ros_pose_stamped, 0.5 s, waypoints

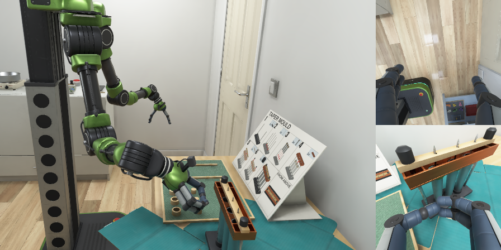R 462 -727 949, 68 -44 -59, -51 -86 5, 0, tips 0 -6 129, 12 6 130, -12 6 130. L 441 593 750, 1 1 -100, 96 -28 1, 126, tips 0 75 145, 12 -74 147, -12 -74 147. Base. Camera 278 -1361 1407, 18 93 -33, 98 -17 5
right_pose: {position: {x: 0.4618, y: -0.7274, z: 0.9492}, orientation: {x: 0.862, y: -0.227, z: 0.431, w: 0.140}}
right_gripper: {position: 0.0000}
right_thumb: {thumb_x: 0.0000, thumb_y: -0.0056, thumb_z: 0.1290}
right_index: {index_x: 0.0115, index_y: 0.0059, index_z: 0.1302}
right_middle: {middle_x: -0.0115, middle_y: 0.0060, middle_z: 0.1305}
left_pose: {position: {x: 0.4413, y: 0.5932, z: 0.7499}, orientation: {x: 0.801, y: 0.599, z: 0.005, w: 0.001}}
left_gripper: {position: 0.1261}
left_thumb: {thumb_x: 0.0000, thumb_y: 0.0752, thumb_z: 0.1454}
left_index: {index_x: 0.0115, index_y: -0.0741, index_z: 0.1465}
left_middle: {middle_x: -0.0115, middle_y: -0.0741, middle_z: 0.1465}
base: {forward: 0.0000, left: 0.0000, turn_left: 0.000}

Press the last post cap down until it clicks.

right_pose: {position: {x: 0.4759, y: -0.7578, z: 0.9250}, orientation: {x: 0.863, y: -0.157, z: 0.472, w: 0.085}}
right_thumb: {thumb_x: 0.0000, thumb_y: -0.0024, thumb_z: 0.1281}
right_index: {index_x: 0.0115, index_y: 0.0044, index_z: 0.1298}
right_middle: {middle_x: -0.0115, middle_y: 0.0042, middle_z: 0.1297}
left_pose: {position: {x: 0.4412, y: 0.5929, z: 0.7501}, orientation: {x: 0.801, y: 0.599, z: 0.005, w: 0.000}}
base: {forward: -0.0001, left: 0.0000, turn_left: 0.000}
